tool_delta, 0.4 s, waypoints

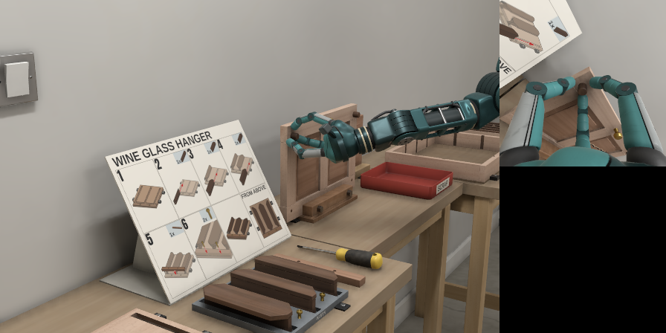R 108 347 1539, -81 0 58, 50 -50 70, 27, tips 0 -23 153, 19 11 152, -19 11 152. Base. Camera 574, 0 26 96, 100 1 0

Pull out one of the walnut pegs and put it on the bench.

R500500501500500500493t500501500i496498500m504498500
